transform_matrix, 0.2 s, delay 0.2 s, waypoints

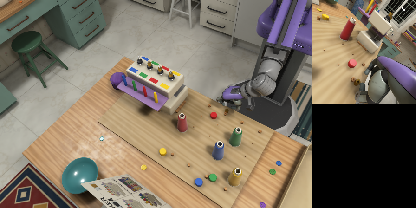R 590 7 53, 0 0 -100, 20 -98 0, 11, tips 18 27 104, 17 69 105, 6 36 86, -8 32 78, -18 32 70. Base. Camera 1230 266 1037, -37 -45 -81, -65 75 -11
matrix: 0.979 0.202 -0.003 0.590 0.202 -0.979 -0.003 0.007 -0.003 0.003 -1.000 0.053; gripper: 0.011; thumb: 0.018 0.027 0.104; index: 0.017 0.069 0.105; middle: 0.006 0.036 0.086; ring: -0.008 0.032 0.078; little: -0.018 0.032 0.070
base: 0.000 0.000 0.000

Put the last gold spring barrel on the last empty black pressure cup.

matrix: 0.979 0.202 -0.003 0.590 0.202 -0.979 -0.003 0.006 -0.003 0.003 -1.000 0.053; index: 0.017 0.068 0.105; ring: -0.008 0.031 0.078
base: 0.000 0.001 -0.001
